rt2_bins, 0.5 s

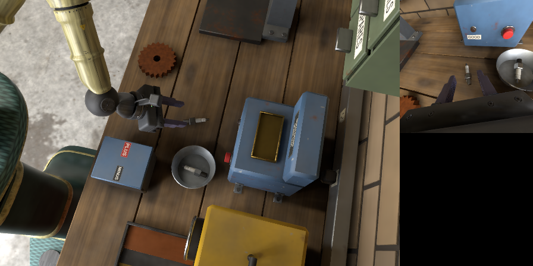R 216 -497 79, 28 -71 -65, -93 -36 0, 49. Camera -106 -644 938, 31 9 -95, 24 -97 -2

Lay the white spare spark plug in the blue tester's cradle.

0 132 118 105 128 128 126 149
